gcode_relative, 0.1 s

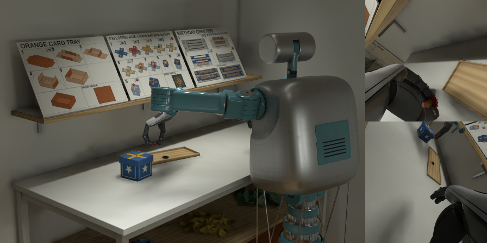R 416 -165 124, 14 -12 -98, 43 90 -5, 96, tips 15 -27 114, 21 121 115, 4 121 115. L 480 401 116, 2 3 -100, -33 -94 -4, 22, tips 15 -27 124, 21 -63 125, 3 -64 125. Base. Camera -1413 1514 740, 81 -54 -24, -55 -83 1

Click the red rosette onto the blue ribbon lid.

T2 G91 G1 X-9.4 Y19.8 Z0.9 A0.2 B0.2 C-0.2 S6.7
